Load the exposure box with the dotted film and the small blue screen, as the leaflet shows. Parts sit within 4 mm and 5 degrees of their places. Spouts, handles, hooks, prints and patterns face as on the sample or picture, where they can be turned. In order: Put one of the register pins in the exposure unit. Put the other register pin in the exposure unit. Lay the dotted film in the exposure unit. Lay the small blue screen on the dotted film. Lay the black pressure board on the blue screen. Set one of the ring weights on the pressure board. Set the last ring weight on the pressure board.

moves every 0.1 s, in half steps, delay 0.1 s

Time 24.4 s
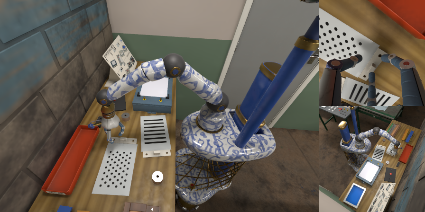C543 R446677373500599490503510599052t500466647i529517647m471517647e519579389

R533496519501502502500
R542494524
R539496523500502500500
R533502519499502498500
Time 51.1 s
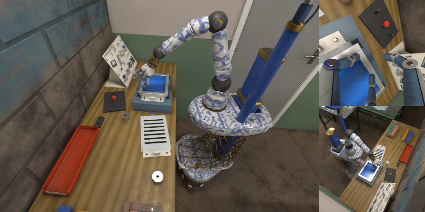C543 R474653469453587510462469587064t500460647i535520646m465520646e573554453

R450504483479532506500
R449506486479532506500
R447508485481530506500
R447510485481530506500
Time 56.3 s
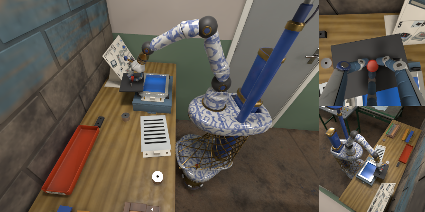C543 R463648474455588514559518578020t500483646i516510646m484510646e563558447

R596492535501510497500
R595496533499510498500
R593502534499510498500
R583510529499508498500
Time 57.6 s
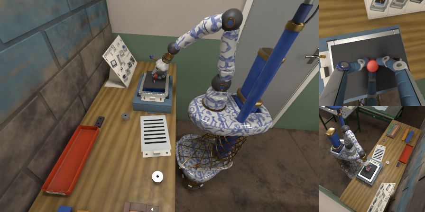C543 R500652487457588519568517571020t500483646i516510646m484510646e587550447

R499510498498500505500
R499514498499498507500
R501514497500498506500
hold
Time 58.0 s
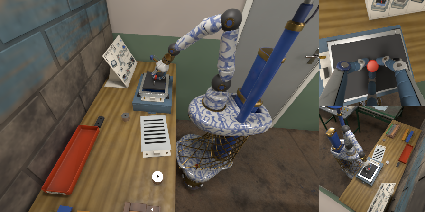C543 R499654487455587518567520571020t500483646i516510646m484510646e587550447

hold
hold
R500502500
R500506500
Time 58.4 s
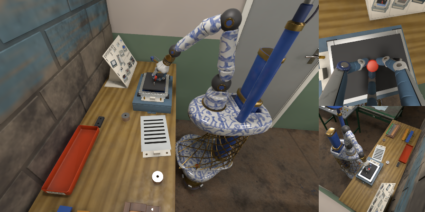C543 R499655487453587518567521572020t500483646i516510646m484510646e586550447

R501508502
R501508502
R500510500
R502512499i473483482m526484482
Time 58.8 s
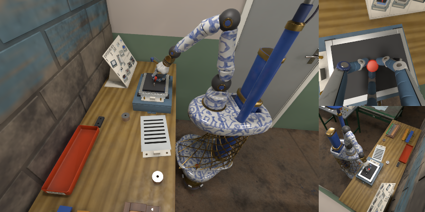C543 R499657487453587518567521572020t500483646i516510646m484510646e585551448

R502510499
R500508500
R500510500
R500512500
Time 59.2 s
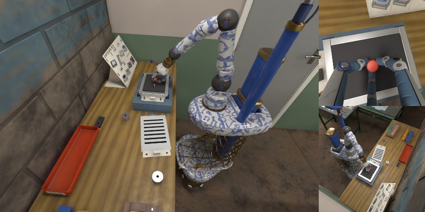C543 R499660487453587518567521572020t500483646i516510646m484509646e583551448

R500510500
R500510500
R502510499
R502510499
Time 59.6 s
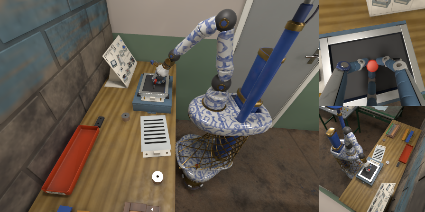C543 R499662487453587518567521572020t500483646i516510646m484509646e581551449

R500506500
R500502500
hold
hold
Ri475484483m525485483
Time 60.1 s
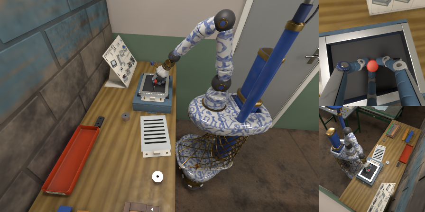C543 R499664487453587518567521572020t500483646i516510646m484509646e580552450

R500502500t500510495i487492493m513492493
Rt500499500i499500500m501500500
R500502500i501500500m499500500
Rt500499500i501501500m499501500
R500500500t500499500i501501500m498501500
R500494500t500497500i502502500m497502500
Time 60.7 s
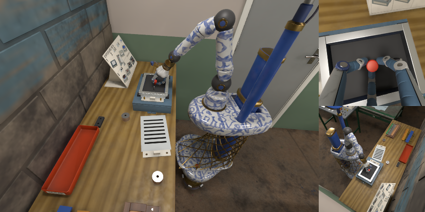C543 R499664487453586518567521572024t500481646i518510646m482510646e580552450

R502476499t500489500i508505500m492505500
R500456496t500485500i512507500m488507500
R490446474499496498500t500482500i516509500m482510499
R477448449499494496500t500482500i517509500m483510500
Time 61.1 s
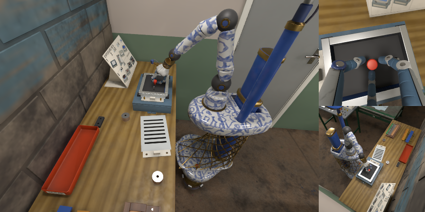C543 R500659486453586518567521572041t500472646i524514646m475514646e584551448

R462460427498490494500t500483500i516509500m484509500
R454474413497486497500t500488500i510506500m491505500
R448488407494484500500
R447494405493482503500i502501500
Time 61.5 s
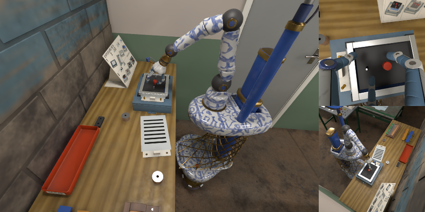C543 R493651472455588514562520576082t500451647i542524647m457525646e586550445

R445500406493482503500
R445506406495482504500
R443512406497482503500
R444518408496482501500
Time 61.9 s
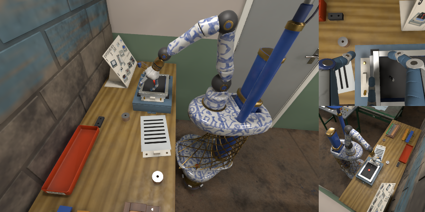C543 R481651452452588504552524582086t500449647i544525647m456525646e579552442

R443528411497482499500e437522488
R441536416500482494500
R442546426502484488500
R446556435502486484500
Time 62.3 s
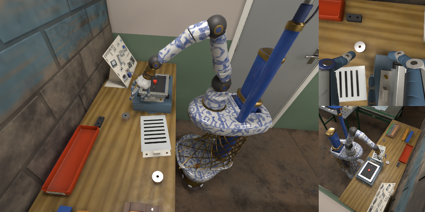C543 R469656433454589498541524588086t500449647i544525647m456525646e566556439

R455562451503488481500
R464560469501490482500
R474550483501492487500
R482540492500494489500
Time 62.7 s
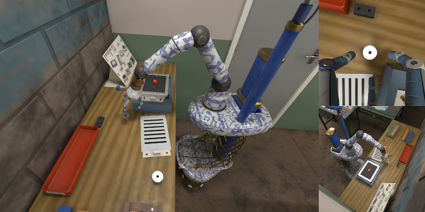C543 R459669422467594496536517592086t500449647i544525647m456525646e549567434

R490524497
hold
hold
hold
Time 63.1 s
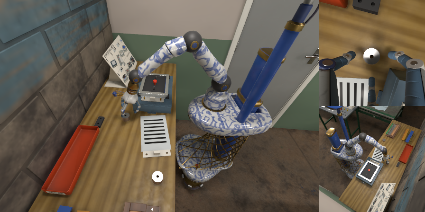C543 R457675421472596496534514593086t500449647i544525647m456525646e543571434

R496518500t500503500i498499500m503499500
R490536497t500509500i493496500m508496500
R488544496t500512500i490494500m511494500
R488542496t500512500i490494500m510494500
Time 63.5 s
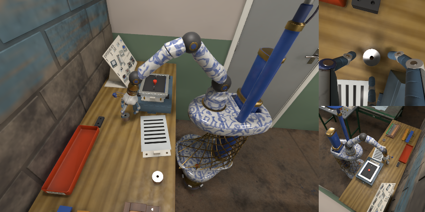C543 R456678420471596495534515593081t500452647i542524647m458524646e541573434

R491536499t500512500i490494500m510494500
R493526499t500512500i489494500m510494500
R496514500t500511500i489494500m510494500
Rt500502499i497498499m503498499
